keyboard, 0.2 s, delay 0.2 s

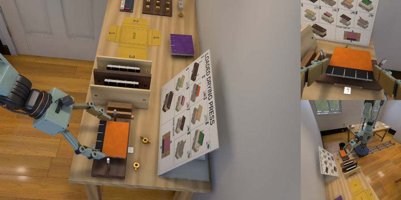R -84 902 497, 74 67 -2, -4 1 -100, 139. Base. Camera 995, 8 80 59, 100 -10 0

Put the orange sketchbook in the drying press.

> f1 x11
